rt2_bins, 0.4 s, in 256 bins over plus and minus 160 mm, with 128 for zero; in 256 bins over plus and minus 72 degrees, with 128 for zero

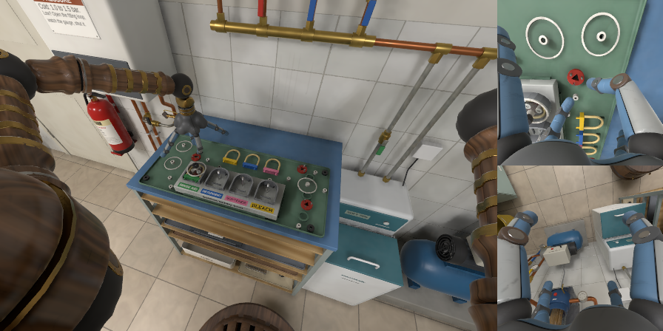R 516 -704 260, 0 0 -100, 84 54 0, 195, tips 0 -110 179, 109 0 179, 0 109 179, -109 0 179. L 679 459 72, 0 0 -100, 69 73 0, 42, tips 0 31 179, 143 0 160, 0 -31 179, -146 0 158. Base. Camera 111 26 708, 63 21 -75, 32 -95 0

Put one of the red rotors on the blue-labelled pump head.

0 128 128 128 128 128 128 0 128 128 128 128 128 128 128 128 128 128 128 128 125 130 123 128 128 127 200 128 128 128 128 128 128 128 128 128 128 128 128 128 128 128
